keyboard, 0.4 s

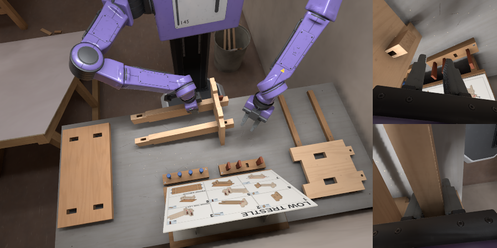R 1 935 468, 19 98 3, -18 0 98, 28. L 214 848 351, -19 95 -25, 83 2 -56, 33. Base. Camera 1031, -4 92 39, 100 4 0

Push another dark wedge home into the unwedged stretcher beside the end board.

R> x28 L> d22 f19 s44 k1 q16
